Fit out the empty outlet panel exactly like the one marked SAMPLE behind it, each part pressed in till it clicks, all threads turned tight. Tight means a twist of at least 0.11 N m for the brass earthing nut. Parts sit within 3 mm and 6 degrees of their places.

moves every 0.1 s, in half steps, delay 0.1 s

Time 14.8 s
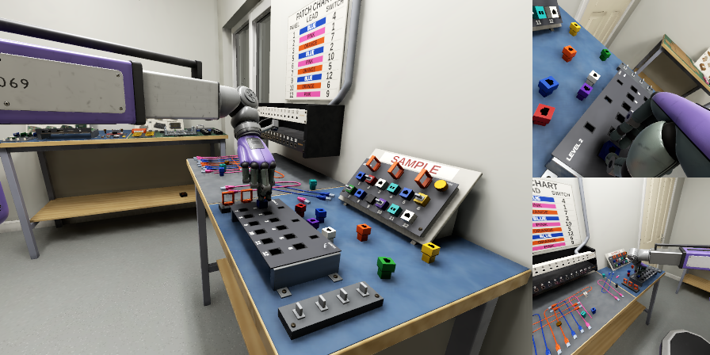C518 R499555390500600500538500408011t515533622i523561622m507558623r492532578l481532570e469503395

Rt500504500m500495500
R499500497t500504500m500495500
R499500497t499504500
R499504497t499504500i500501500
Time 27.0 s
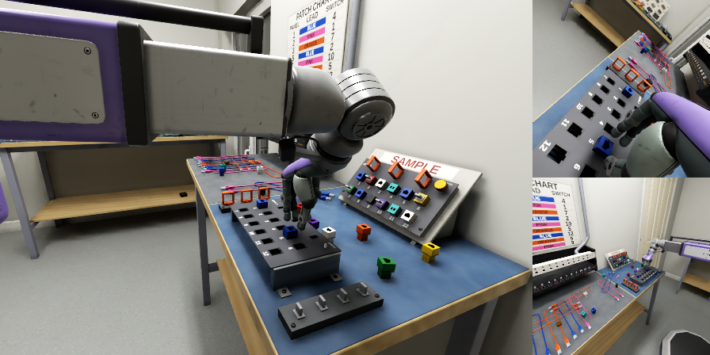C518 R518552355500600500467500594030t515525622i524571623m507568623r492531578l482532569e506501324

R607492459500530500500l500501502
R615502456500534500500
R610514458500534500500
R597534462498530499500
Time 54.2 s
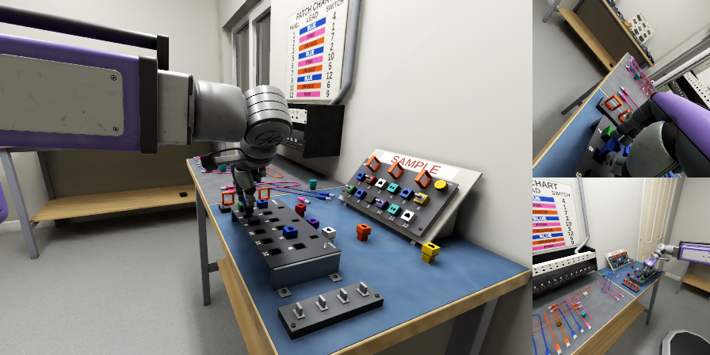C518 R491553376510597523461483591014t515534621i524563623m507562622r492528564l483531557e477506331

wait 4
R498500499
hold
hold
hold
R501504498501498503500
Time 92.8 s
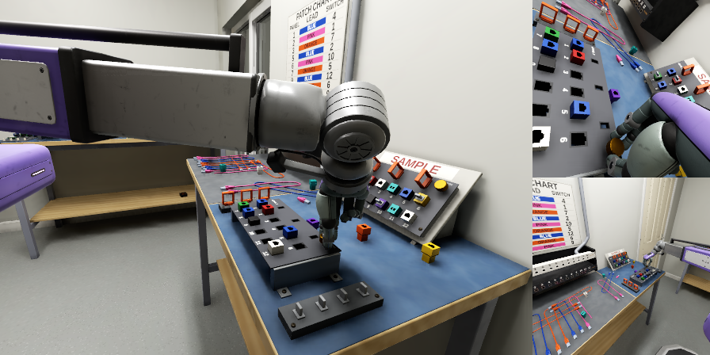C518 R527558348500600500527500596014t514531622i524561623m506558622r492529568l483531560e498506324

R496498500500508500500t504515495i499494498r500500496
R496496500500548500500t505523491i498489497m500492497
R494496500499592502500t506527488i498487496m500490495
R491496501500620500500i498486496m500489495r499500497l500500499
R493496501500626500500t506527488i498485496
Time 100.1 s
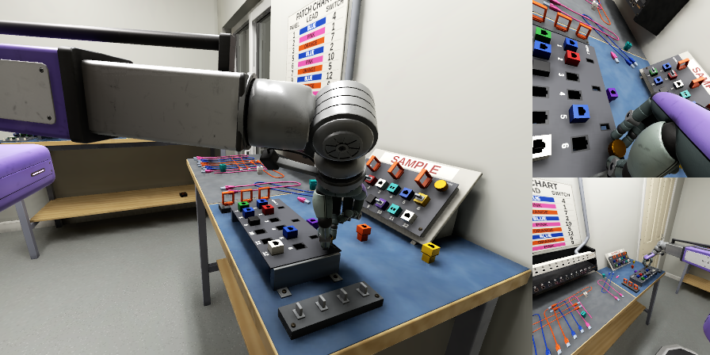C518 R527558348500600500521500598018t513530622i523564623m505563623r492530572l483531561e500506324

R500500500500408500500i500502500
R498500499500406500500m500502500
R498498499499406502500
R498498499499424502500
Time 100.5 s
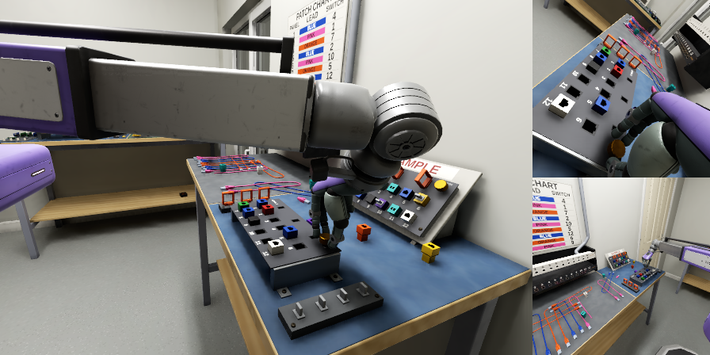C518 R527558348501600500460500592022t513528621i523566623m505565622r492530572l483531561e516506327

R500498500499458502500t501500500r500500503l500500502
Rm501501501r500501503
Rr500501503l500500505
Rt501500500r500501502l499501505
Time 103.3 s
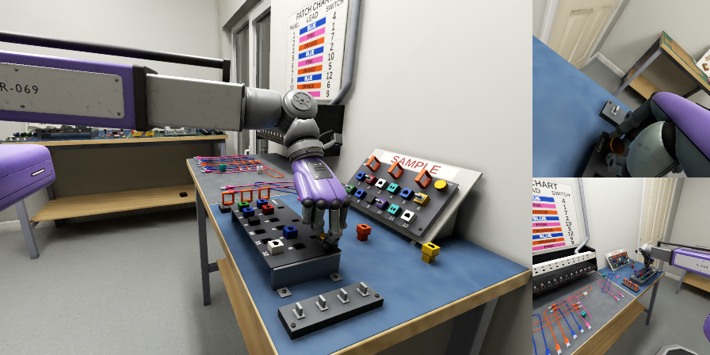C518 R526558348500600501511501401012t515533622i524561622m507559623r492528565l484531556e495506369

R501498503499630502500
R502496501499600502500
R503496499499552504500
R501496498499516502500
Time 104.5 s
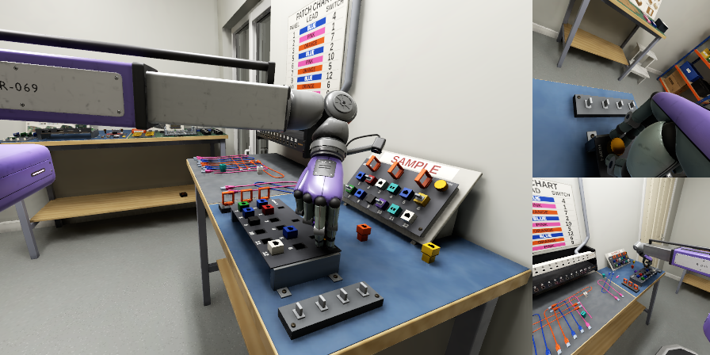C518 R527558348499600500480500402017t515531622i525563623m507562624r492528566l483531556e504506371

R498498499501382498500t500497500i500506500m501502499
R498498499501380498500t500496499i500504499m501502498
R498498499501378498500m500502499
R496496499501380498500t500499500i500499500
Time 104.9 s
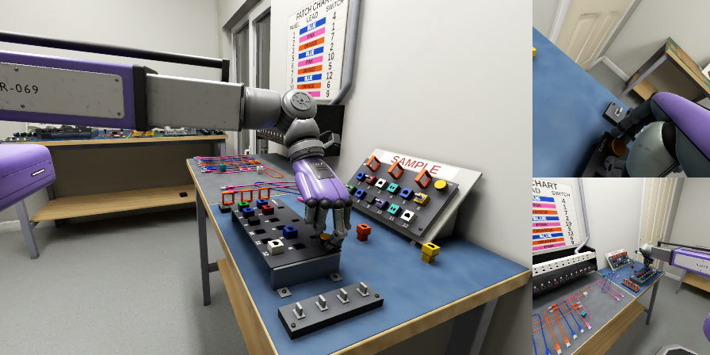C518 R527559348498600500556501417024t515527621i525567622m508565623r492528565l484531556e484506364

R496496499501380496500i500498500
R498496499501380496500i500497500r500500502l500500502
R499498497501380496500
R499498497501380496500l500500502
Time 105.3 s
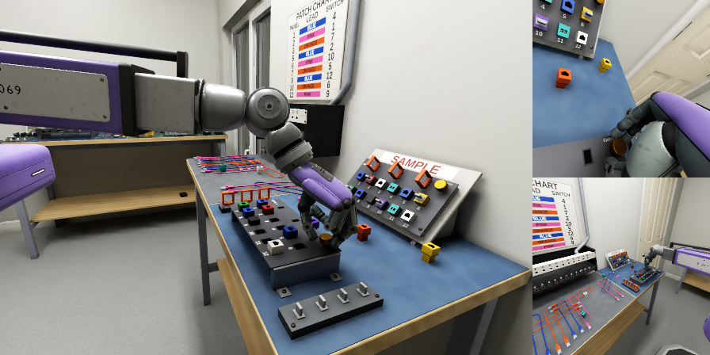C518 R527558349498600499598502483023t514527622i525564622m508566623r492528567l484531557e474506349

R500498496503380497500l500500502
R499496497504380500500
R501496498504380500500
R501496498504380500500
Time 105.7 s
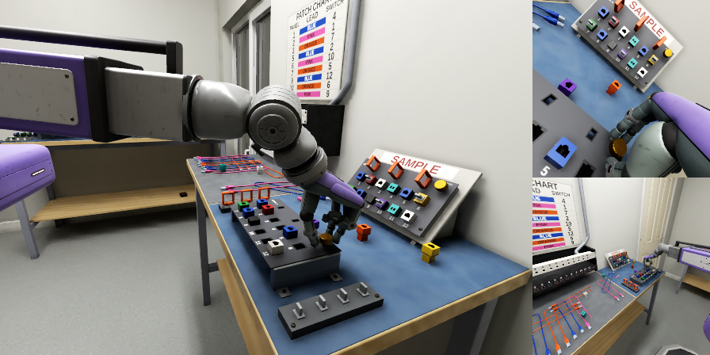C518 R526558348499600499581501558023t514527622i525564622m508566623r492528568l483531558e481506332

R501498498504378500500r500501501l500500502
R500498500504380501500t500501500i499501500m499501500r500502505l499500502
R500498500502380501500i499502501r500501506l500499506
R500496500501378503500m499501500r499501506l499501507
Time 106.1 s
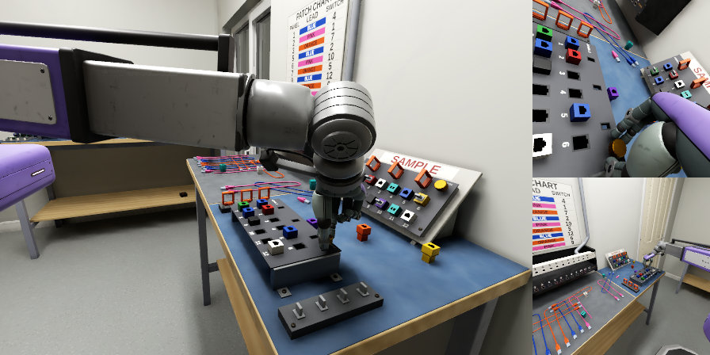C518 R527558348501600499514501599023t515528622i524565623m507567623r492530572l483531561e501506324

R500498500501380503500r499501505l499501507
R500498500501388503500l499502506
R498498499501424503500r500501502l500500504
R498496499500466504500l500501503
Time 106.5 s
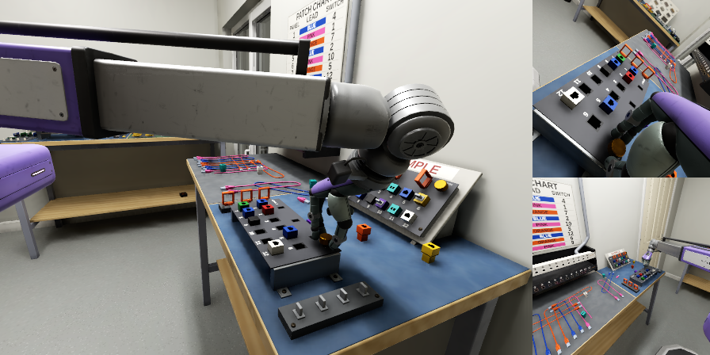C518 R527558348501600500447501585023t515528622i524566623m507567623r491531577l482532569e519506329

hold
hold
hold
R498498499500504500500t500503500i500495499m500496500
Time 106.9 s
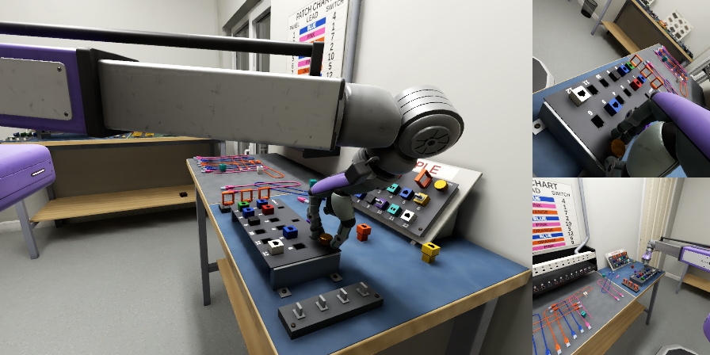C518 R527558348500600500444500583023t515528622i524566623m507567623r491531578l482533570e521506329

R498498499500508500500t500505500i500493499m500495500
R498498499500518500500m500495500
R498498499500528500500t501500500m500495500
R498498499500546500500t501502499i499501500m500499499
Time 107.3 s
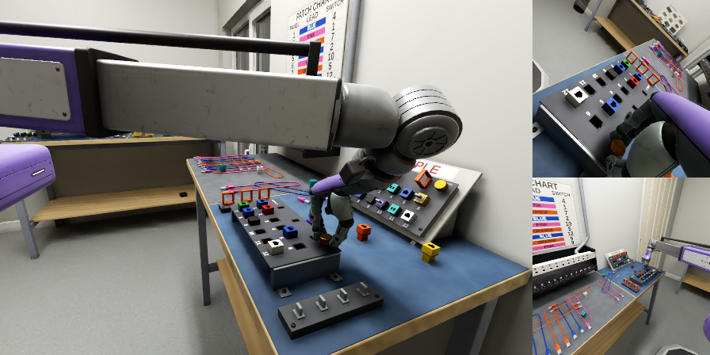C518 R527558348499600500453500588017t514530622i524561623m507562623r491531578l482533570e518506328

R498498499500564500500t502512496i499496499m499495498r500500498l501499499
R498498499501592498500t502522492i498491498m499491496r500499496l501499496
R498498499501612498500t503527488i498486496m499487494l502499496
R496498500501626498500t503526489r500499496l502499496
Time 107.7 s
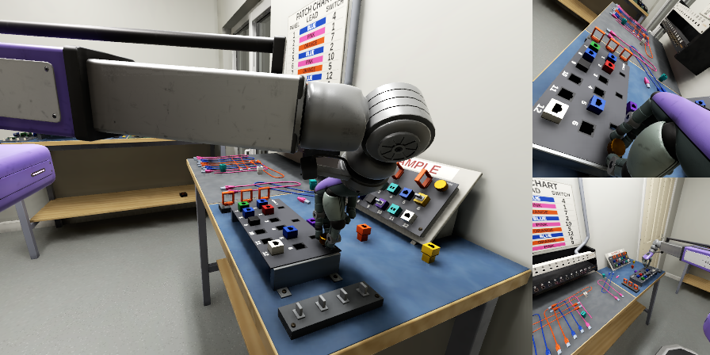C518 R527558348499600500508500600013t514532621i524561623m506561622r491531575l482532567e504506324

R497498501501628498500t504526489i498486496m499487494r500499496l502500496
R497498501499630497500r500499496l501499496
R497498501498628499500i497487496r500499496l501499496
R496498500499626497500r500499496l500499496
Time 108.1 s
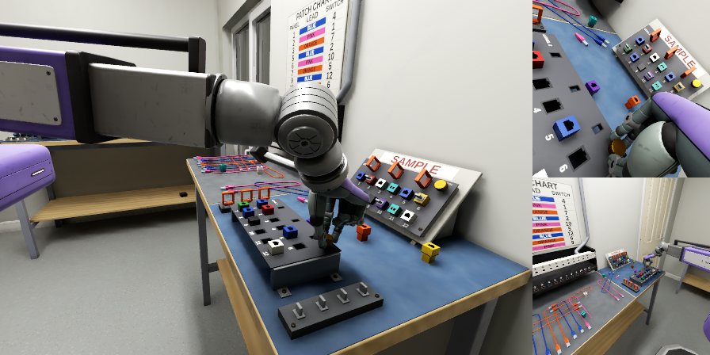C518 R527559348498600500581501559012t512533621i525559622m505560622r492529571l484530562e482506331

R497498501499620497500
R497498501499618497500t507525489r500499496l500500498
R497498501498618499500r500499496l501501498
R497498501498620499500
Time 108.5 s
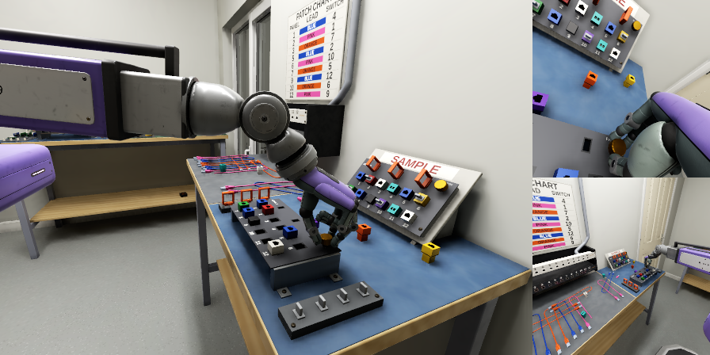C518 R527559348499600501599502483012t513534621i524560622m505560622r492528567l483530558e474506348

R497498501498626499500r500500496l500501499
R498498499496630499500
R498498499496630500500
R498498499497630501500i497485495r500501498
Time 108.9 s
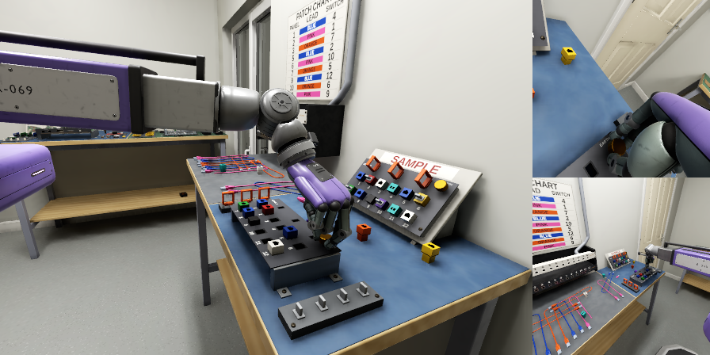C518 R527558348500600501552501415012t514533621i524560622m505560622r492528565l483531556e484506365

R498498499499630502500
R498498499499630504500
R500498500499628504500
R500498500499600504500
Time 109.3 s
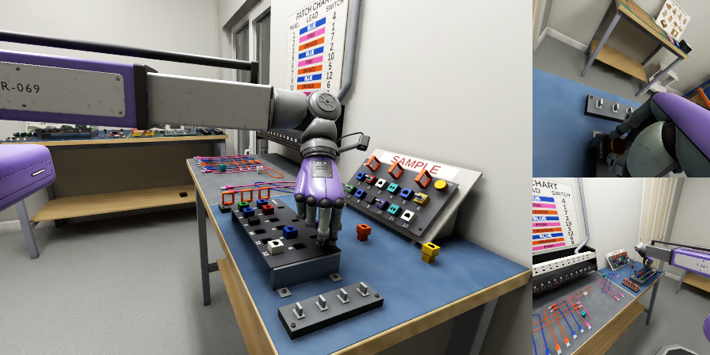C518 R527558348501600500469501405012t514533621i525561622m505559622r492529564l483531556e507506371

R498496499499554502500
hold
R498498499501502503500
Rt504517494i497488497m501493498r500500498
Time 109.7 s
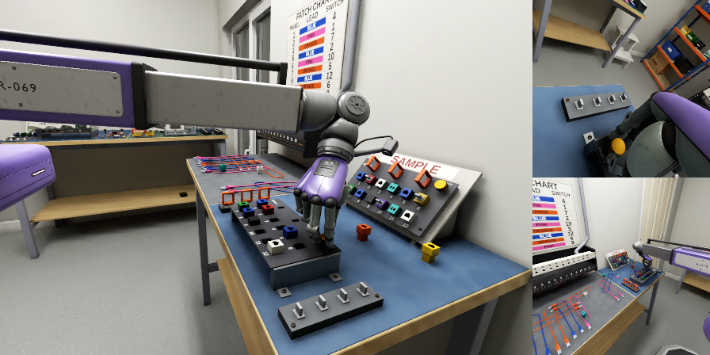C518 R527558348500600500448500415012t514533621i525560622m505559622r492529564l483531556e513506369

hold
R496498499500498500500t502512496i497492498m501495498r500500499
R498498499500492500500t500504499i499498500m500498499
R498498499500480500500t500501500i500501500m499500499r500500501
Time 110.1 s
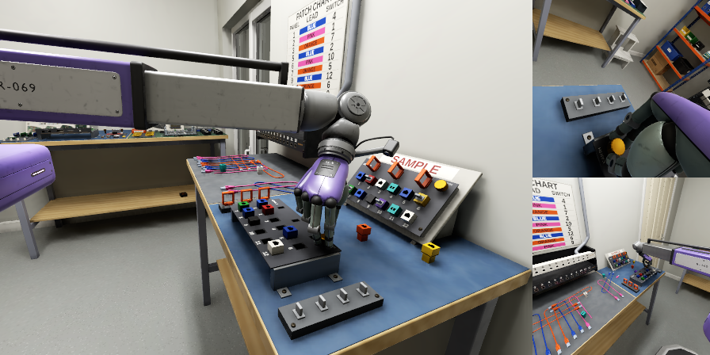C518 R527558348499600500449500414013t514532622i524561623m506560623r492529564l483531556e513506370

R498498499500462500500t500500499m499501500
R498498499501444498500i500501500
R498498499501418498500t500500499m500501500r500500499
R498498499501394498500t500497500i501504500m500503499r500500499
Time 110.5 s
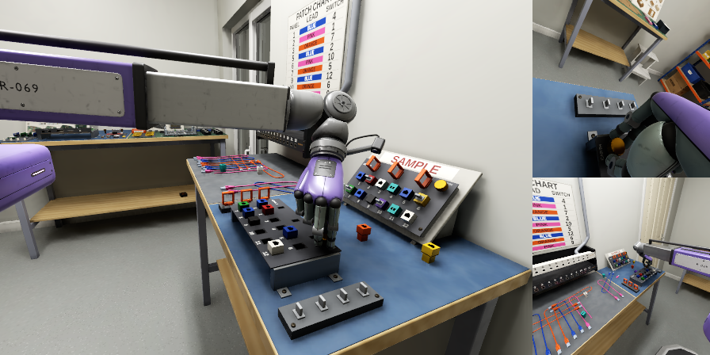C518 R527558348500600501483501402017t514531621i525564623m505562623r492529565l483531557e504506371

R498498499501384498500i501504500m500503499
R498498499501380498500i500502499
R496496499499380497500i499499499r499500500
R497496497499380497500r500500503l500500502
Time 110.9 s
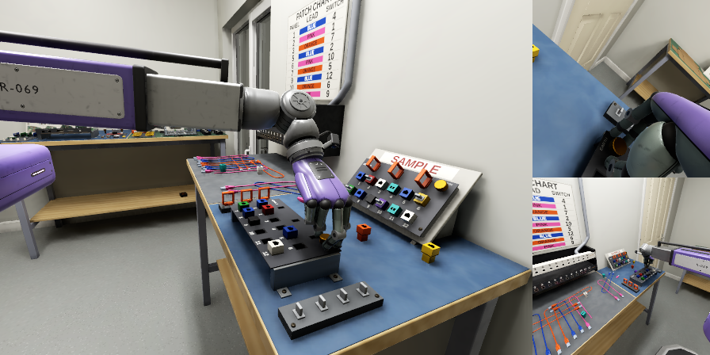C518 R527559349498600500558501418022t514528621i525566622m505565622r492529565l483531557e484506364

R497496497501380496500
R499498497503380497500m501501500r500500504l499501504
R499496497503380497500l500500507
R500496496501382496500r499501504l500500506
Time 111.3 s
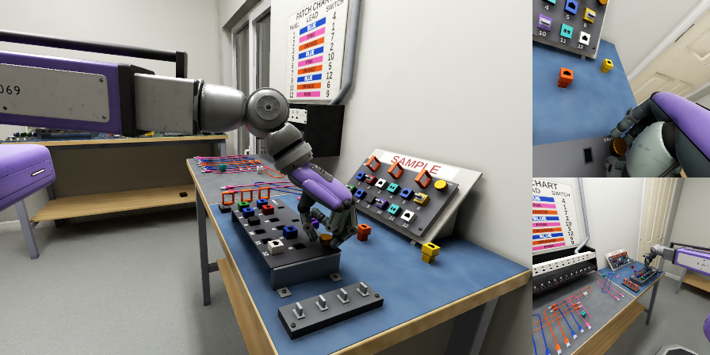C518 R526559349498600500599502485022t514528622i525565622m505566622r492529569l482532561e474506348

R500496496503382497500l500500502
R501498496503380497500i500501501m500500501r500501503l500500503
R501498498503380499500i499501501r500501503l500500504
R501496498503380499500r500501503
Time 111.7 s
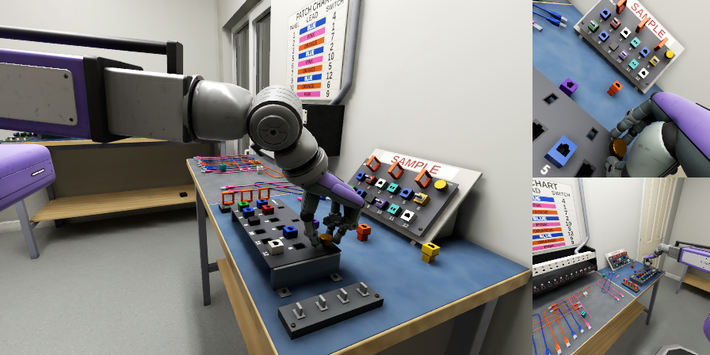C518 R526559348500600498580501560023t514528622i524566623m505566623r492530574l482531565e482506332

R501496498504378501500m501500500r500501503l500501504
R501496498504378501500r500501503
R501498498504378501500
R500498500501380503500m500501500l500501502
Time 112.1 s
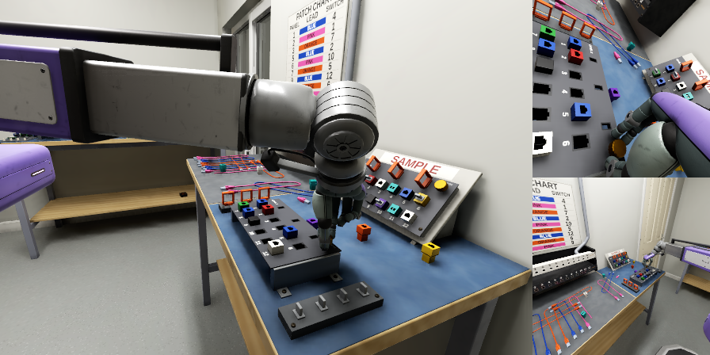C518 R527558348501600499512501599023t514528622i524566623m506566623r492531578l482532569e502506324

R500498500501380503500
R500496500501390503500
R501496498501430503500i500501500
R498496499500468504500
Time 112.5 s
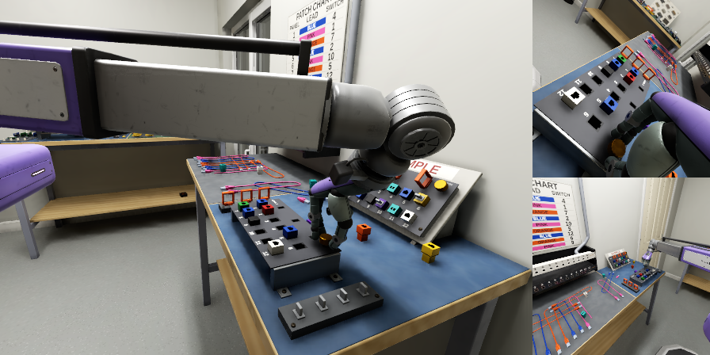C518 R527558348501600500446500584023t514528622i524566623m506567623r492531578l482533570e519506329

hold
R498498499499500502500
hold
Ri500498500
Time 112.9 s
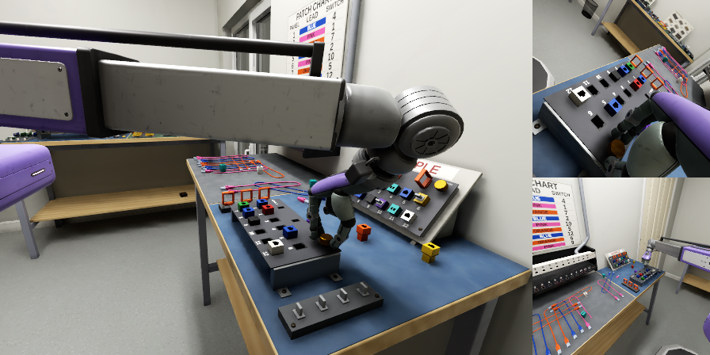C518 R527558348500600500444500583024t514528622i524567623m506567623r492531578l482533570e521506330

R498498499500502500500t501503500i500494499m500496500
R498498499500506500500t501504500i500493499m500495500
R498498499500514500500i500494499m500495500
R498498499500522500500t500499500m500495500
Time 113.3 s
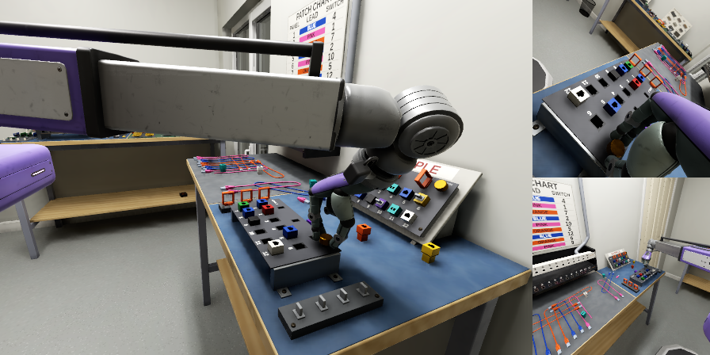C518 R527558348499600500447500585017t515530622i524561623m506562623r492531578l482533570e520506329

R498498499500538500500i500502500m500495500
R496498499501556498500m500497500
R497498497501582498500t501512497i499494499m500495498r500500498l501500499
R497498497500606500500t503522493i498488497m499491495r500499496l501499496
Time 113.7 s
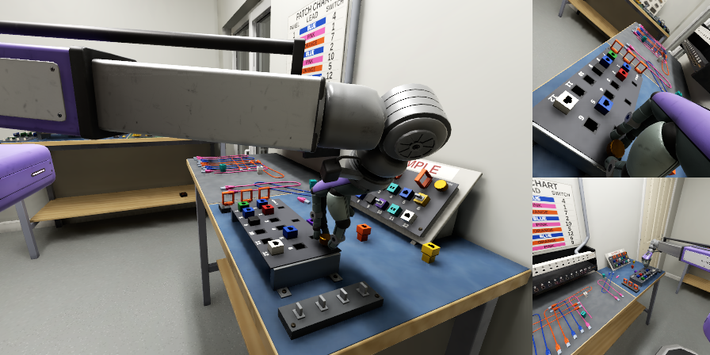C518 R527558348500600500480500598017t515529622i524561623m506560624r492531578l482533570e511506325

R499498497500624500500t504527489i498485496m499487493
R498498499501628498500m499486493r500499496l502499496
R496498499499632497500t505526489i497486495m499485493r500499496l502500496
R496498499499630497500r500499496l501500496
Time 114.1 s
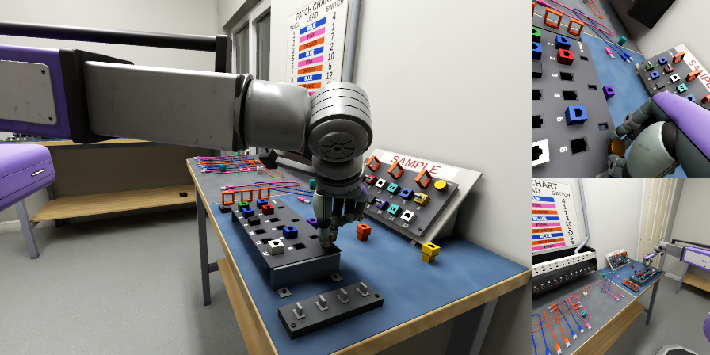C518 R527559348499600500559501580012t514532621i524559622m505560623r492530573l483531565e489506327

R496498499499628497500r500499496l501499496
R496498500499624497500i497485495r500499496l500499496
R497498501499618497500i497484495m501486494r500499496l500500496
R497498501499616497500t504523490i497483495m502487494r500499496l500500497
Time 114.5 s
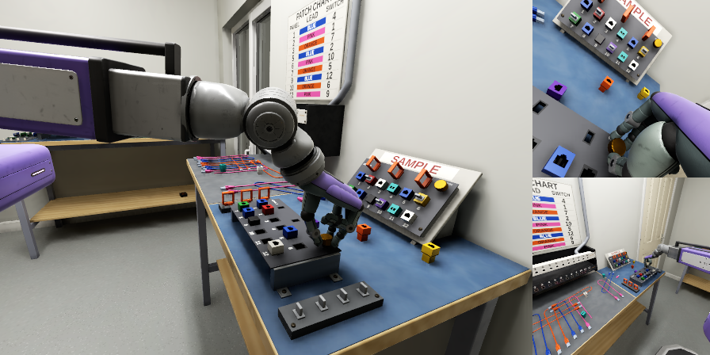C518 R527559348499600501599501510012t514533621i523561623m504559623r492529569l483531559e475506341

R497498501498620499500i497482494r500499496l500500498
R499498504497624501500
R499498504497626501500m499487494r500500497
R499498502497630501500
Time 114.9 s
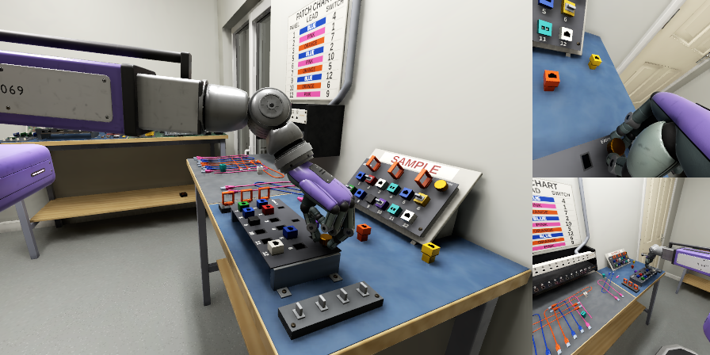C518 R527559348499600501576502434012t514533621i523561623m506560623r492528566l483531557e479506359

R499498502497630501500m499486493
R499498502497630501500
R499498502497632501500
R499498502499632502500
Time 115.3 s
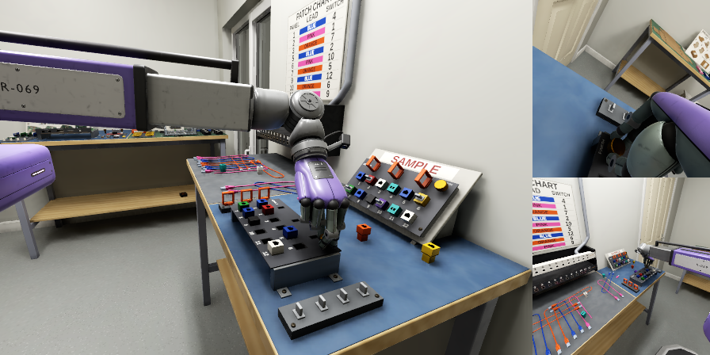C518 R527559348501600501499501400012t515533621i523561623m505559623r492528565l483531557e498506370

R500498500499616504500
R500498500499572504500
hold
hold
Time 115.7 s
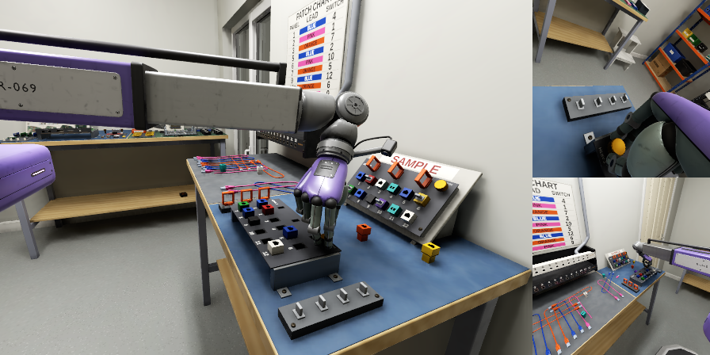C518 R527559348500600499448500415012t514533621i523561623m505559623r492528565l483531557e513507370

R498498499502500501500t502519492i498485495m501490495r499501498l501500500
Rt501516494i498487496m501491496
Rt501515495i498488497m500492497
R500498500500494500500t500507498i499495499m500496499r500500499
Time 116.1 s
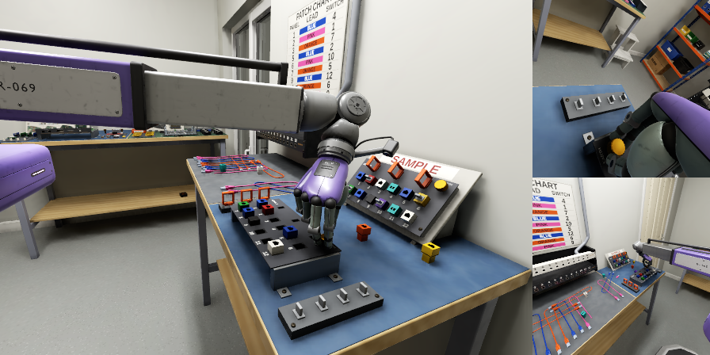C518 R527559348500600500447500415013t514532621i524561622m506560623r492529564l483531556e513506369

R500498500500486500500t500501500i499500500m499500500r500499500l500500501
R497498501500470500500t500500499i500501500
R497498501500452500500i500501500m500500499
R498498499500426500500t500500499i500501500m500500499
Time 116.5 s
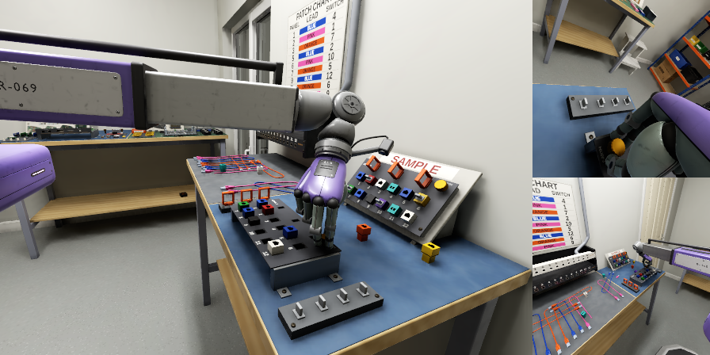C518 R527558348500600500464500407016t514531621i524563623m505561623r492528565l483531557e509506371

R498498499501402498500t500498500i500502500m500502499
R498498499501386498500t500496500i499504499m500503499
R498498499501382498500i499503499m500503499
R498498499499380497500t500498500i500501500m500502500
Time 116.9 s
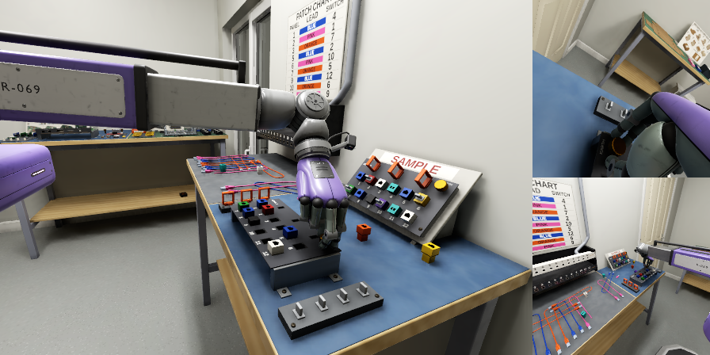C518 R527559349499600501532501405023t514528621i523567622m505565622r492528565l483531557e490506368

R496496499499380497500i500498500
R497496497501380496500m500501500r500500503l500500502
R497496497501380496500i500499500m500501500r500501505l500500506
R497496497501380496500
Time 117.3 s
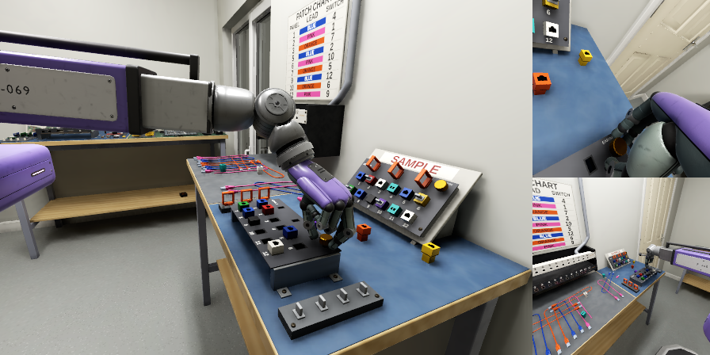C518 R527559349498600500591502458023t514527621i523565622m505566622r492528567l483530559e476506354

R497496497501380496500t501501501m501500501r500502505l500501505
R500498496503380499500i500501500m501500500r499502505l500501504
R502498494503380499500m501500500l500501504
R501498496503380499500r499501503
